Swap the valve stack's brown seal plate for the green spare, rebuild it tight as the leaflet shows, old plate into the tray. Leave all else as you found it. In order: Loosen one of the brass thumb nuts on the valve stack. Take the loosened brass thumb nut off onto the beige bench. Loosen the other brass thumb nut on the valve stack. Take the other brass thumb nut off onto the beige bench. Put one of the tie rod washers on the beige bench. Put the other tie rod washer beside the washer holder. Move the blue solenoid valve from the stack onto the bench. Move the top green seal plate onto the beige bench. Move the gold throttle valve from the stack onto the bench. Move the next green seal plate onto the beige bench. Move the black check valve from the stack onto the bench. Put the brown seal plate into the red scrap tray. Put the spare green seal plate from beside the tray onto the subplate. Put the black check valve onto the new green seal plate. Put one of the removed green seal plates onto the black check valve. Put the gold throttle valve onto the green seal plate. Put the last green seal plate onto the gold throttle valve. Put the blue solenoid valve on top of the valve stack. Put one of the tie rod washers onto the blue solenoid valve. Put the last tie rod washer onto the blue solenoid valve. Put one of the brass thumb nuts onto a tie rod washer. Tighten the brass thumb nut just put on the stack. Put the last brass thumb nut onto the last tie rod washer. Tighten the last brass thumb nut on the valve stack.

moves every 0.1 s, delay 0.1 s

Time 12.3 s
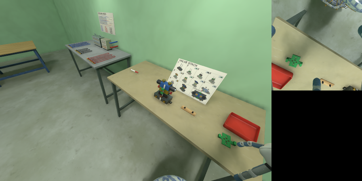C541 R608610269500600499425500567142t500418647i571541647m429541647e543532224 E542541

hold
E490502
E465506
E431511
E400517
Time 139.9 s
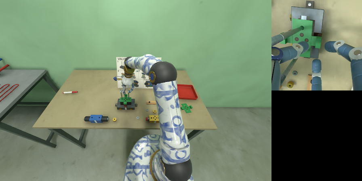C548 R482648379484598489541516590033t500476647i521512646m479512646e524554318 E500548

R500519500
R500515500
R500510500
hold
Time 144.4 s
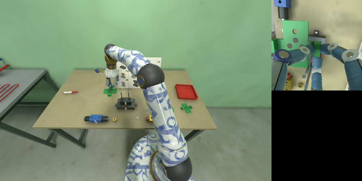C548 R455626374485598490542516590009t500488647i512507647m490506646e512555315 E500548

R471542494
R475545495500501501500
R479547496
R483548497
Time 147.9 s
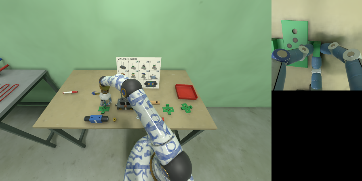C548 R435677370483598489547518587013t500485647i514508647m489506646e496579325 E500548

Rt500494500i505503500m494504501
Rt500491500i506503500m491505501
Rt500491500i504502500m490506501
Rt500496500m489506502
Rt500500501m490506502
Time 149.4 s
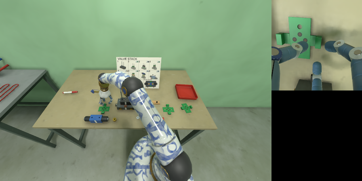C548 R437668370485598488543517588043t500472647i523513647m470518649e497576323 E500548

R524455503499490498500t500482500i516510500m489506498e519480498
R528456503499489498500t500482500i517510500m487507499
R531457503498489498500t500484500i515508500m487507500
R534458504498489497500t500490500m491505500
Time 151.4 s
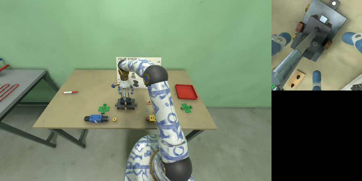C548 R481654375500598479501521598096t500444647i549528647m451528647e520561323 E500548

R500520500
R500515500
R500512500
R500507499
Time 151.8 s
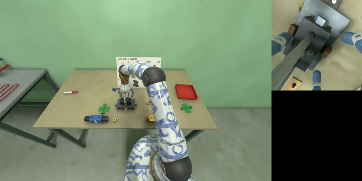C548 R481662375500598479501521598096t500444647i549528647m451528647e519564326 E500548

hold
hold
Rt500503500i498499500m502499500
Rt500509500i493496500m507496500
Rt500512500i490494500m510494500
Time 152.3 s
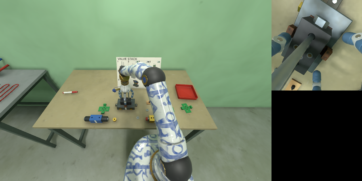C548 R481663375500598479501521598096t500444647i549528647m451528647e519565326 E500548

Rt500510500i490494500m510494500
Rt500496500i490494500m510494500
Ri489494500m510494500
Ri489494500m511494500
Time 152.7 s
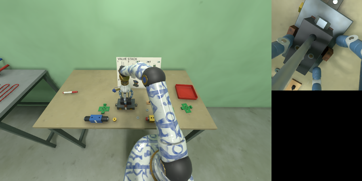C548 R481663374500598479501521598076t500450647i538522647m462522647e519565326 E500548

Ri489494500m511494500
Ri489494500m511494500
Ri489494500m511493500
Rt500506500i495498498m505497498
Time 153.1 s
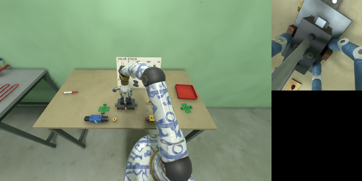C548 R481663375500598479501521598060t500446647i526515647m474515647e519565326 E500548

Rt500518498i485492492m515491492
Rt500504500i497498500m503498500
Rt500505499i494496498m506496498
Rt500517497i485490492m515490492
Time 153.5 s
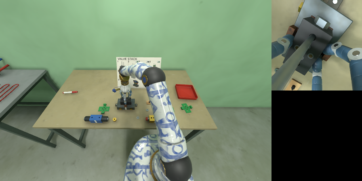C548 R481663374500598479501521598040t500451647i514510643m485510644e519565326 E500548

Rt500530492i473483479m527483479
Rt500532491i474483478m527483478
Rt500535491i479483482m522482482
hold
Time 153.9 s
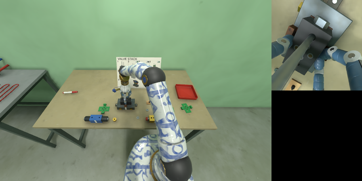C548 R481663375500598480501520598030t500451646i506509640m494509641e519565326 E500548

hold
Rm521482481
Ri479482481
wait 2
R500496501
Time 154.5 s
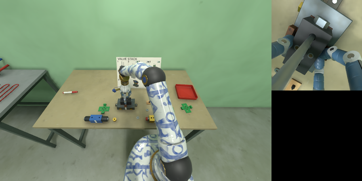C548 R481663375500598480501520598030t500452646i506509641m495509641e519564326 E500548

R500490501
R500480501
R501471501
R500466501
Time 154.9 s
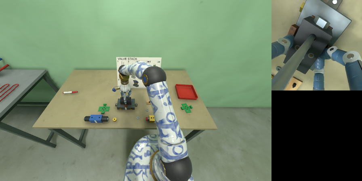C548 R481660374500598480501520598030t500452646i505509642m495509642e519563324 E500548

R500464501t500533490
R500462501
R500462501
R500462501
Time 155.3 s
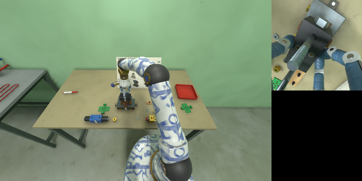C548 R481647374500598481501519598029t500452647i505509642m495509642e520558321 E500548

R500463501
R500463501
R501462501
R501463501
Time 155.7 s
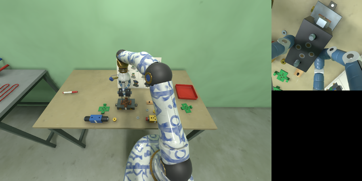C548 R481633375500598481501519598029t500452647i505509641m495509642e521554318 E500548

R500463500
R500465499
R500467497
R501478488
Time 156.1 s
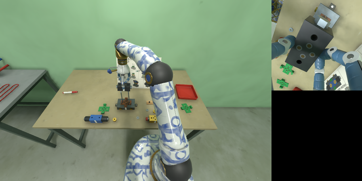C548 R481618375500598480501520598029t500453646i505509642m495509642e520553316 E500548

R502493477
R503512467500500500500
R503528463e513479476
R502538464500500500500
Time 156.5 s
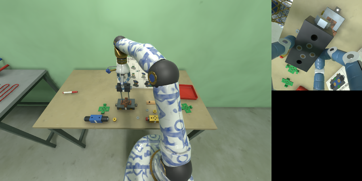C548 R481616366500598480501520598030t500453646i505509642m495510642e523546309 E500548

R503542467
R502544470500500500500
R502545473
R502547476500500500500
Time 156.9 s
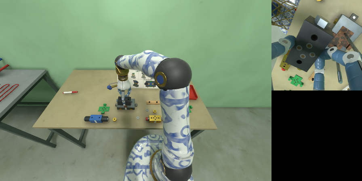C548 R482635351500598481501519598029t500453646i505509642m495509642e526541302 E500548

R502548479
R502548483501500500500m521481479
R501545487
R501535491
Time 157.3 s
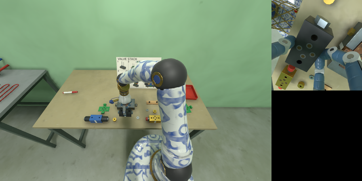C548 R483656342500598482502518598029t500453646i505509642m495510642e523543305 E500548

R501522496
R501509499500500500500
R500501499
hold
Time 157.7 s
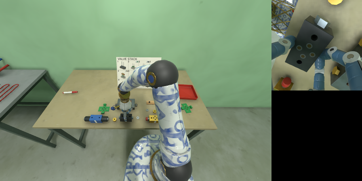C548 R483668340500598482501518598029t500453646i505509642m495509642e521547309 E500548

R500498500
hold
R500501500502500498500
R500503498504500497500
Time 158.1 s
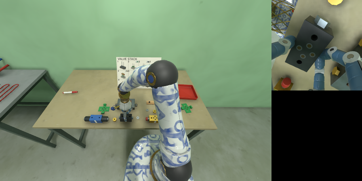C548 R483668340500599483501517599029t500453646i505509642m495509642e521547309 E500548

R499504498505500497500
R499504499505500498500
R500505499503500499500
R500505499501500499500
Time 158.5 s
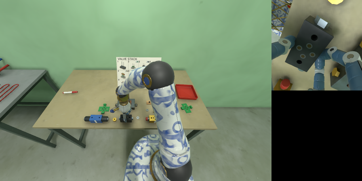C548 R483671339504599490502510599029t500453646i505509642m495509642e517547307 E500548

R500504499
R500503500
R501501500
hold
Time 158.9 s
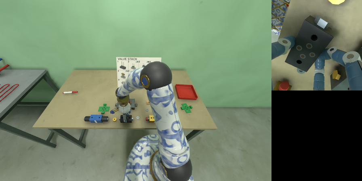C548 R483673339505599491502509600029t500453646i505509642m495509642e516548308 E500548

hold
R501503500500500500500t500529492i483486485m518486484
Rt500515498i504498499m497498499
Rt500499500i530514505m470514505
Rt500493501i540520505m459517505
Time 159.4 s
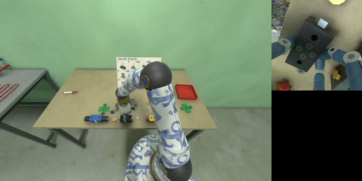C548 R483673339505599491502509600031t500454646i506510642m494510642e516548308 E500548

Rt500491500i542520503m457518503
R500500500t500491500i524510500m476510499
Rt500497500i509502499m492504499
Ri501498500
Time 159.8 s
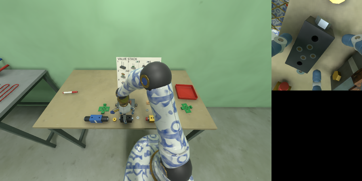C548 R483673339505599491502509600095t500445646i547529646m452528646e516548308 E500548

Rm501499500
Rt500501500
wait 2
R500492500
R500482500t500502500i497498500m503498500
R500469500500502501500t500508500i492496500m508496500
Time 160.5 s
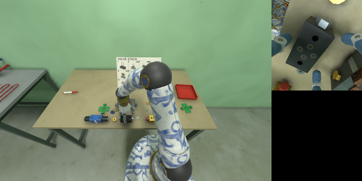C548 R483672339505599491502509600093t500446647i547527646m453527646e516547307 E500548

R500459501500504502500t500511500i489494500m511494500
R501452503500507502500t500512500i489494500m511494500
R501449506499508503500t500512500i490494500m510494500
R500448510499509504500t500512500i490494500m510494500
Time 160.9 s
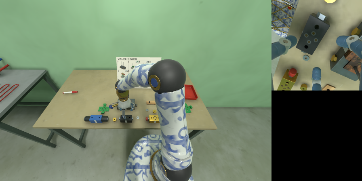C548 R483656340502600491508509599072t500456647i538522646m462522646e522540298 E500548

R500450515499509503500t500512500i490494500m510494500
R500453521499509503500t500512500i490494500m510494500
R500456528499509503500t500502500i499499500m501499500
R500461535498509503500t500506498i493496498m507496498
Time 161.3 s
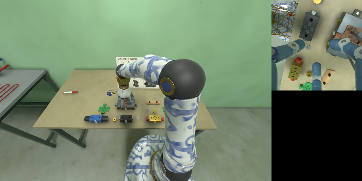C548 R483634346496599491520510597045t500470647i527516646m473515646e527536291 E500548

R500469540498509503500t500503500i497498500m503499500
R500479546499509504500
R500489550499509504500t500499501i501500501m499501501
R500503549499508503500t500505498i493496498m506496498
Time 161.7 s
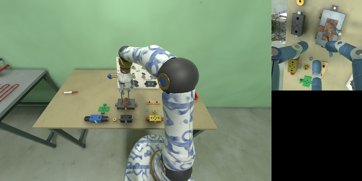C548 R482620363489599490532513594035t500475646i522513646m478513646e526540299 E500548

R500516543499508503500t500501500i499499500m501499500
R500527526t500504499i496498499m504498499
R500533509t500507498i492495497m508495497
R500535501t500498501i502501501m499501501
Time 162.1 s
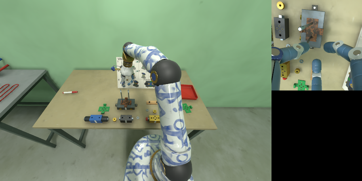C548 R482626379485598489541517590030t500477646i520511646m480512646e524549313 E500548

R500535500e503506508
R500535500
R501535500
R500534500
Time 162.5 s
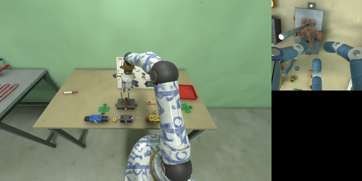C548 R482641379485598489541516590031t500476647i520511646m480512646e525553317 E500548

R500534500
R500534501
R501533500
R501526500
